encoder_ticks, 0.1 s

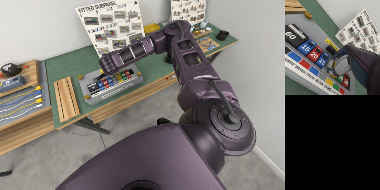R joints 89 33 -104 115 45 -80 90, 500 -63 932, 0 -8 -100, 100 -1 0, 14, tips 12 21 104, 13 57 105, 6 38 55, -9 35 49, -18 34 44. Torso joints 673. Base. Camera 107 -34 1375, 41 -23 -88, -50 -87 0
3059,2426,866,3361,2554,1138,3072,14,12,21,104,13,57,105,6,38,55,-9,35,49,-18,34,44,673,0,0,2048

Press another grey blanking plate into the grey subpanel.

3050,2423,863,3355,2546,1142,3075,0,14,44,97,17,35,97,6,38,55,-9,35,49,-18,34,44,673,0,0,2048
